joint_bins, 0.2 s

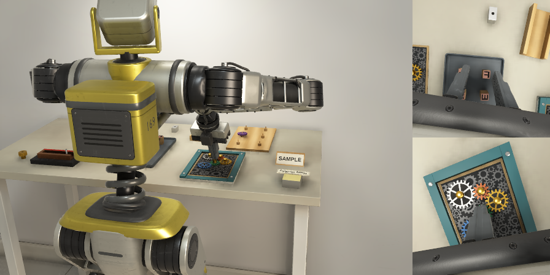R joints 73 40 -97 133 -132 90 101, 350 -119 841, 35 -4 -93, -11 -99 0, 0. L joints 77 42 -82 108 60 -79 -120, 502 143 903, 40 -5 -91, -12 -99 0, 40. Torso joints 383. Base. Camera -914 -450 1387, 90 26 -35, 26 -96 -3

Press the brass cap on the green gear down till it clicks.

132 123 132 128 136 132 125 63 128 128 128 127 128 128 128 93 128 128 128 128
